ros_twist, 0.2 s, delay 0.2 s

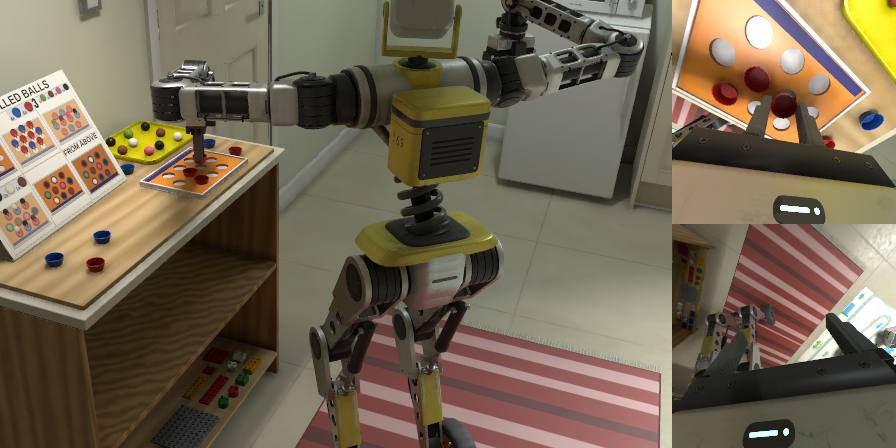R 279 -395 244, 0 0 -100, 0 -100 0, 110. L 482 360 63, 0 0 -100, 94 -33 0, 35. Base. Camera -1310 759 851, 80 -35 -48, -38 -92 4

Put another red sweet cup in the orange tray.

right_twist: {linear: {x: 0.000, y: 0.000, z: 0.000}, angular: {x: 0.00, y: 0.00, z: 0.00}}
right_gripper: {position: 0.110}
left_twist: {linear: {x: 0.002, y: 0.001, z: -0.034}, angular: {x: 0.00, y: 0.00, z: 0.00}}
left_gripper: {position: 0.032}
cmd_vel: {linear: {x: 0.000, y: 0.000}, angular: {z: 0.00}}
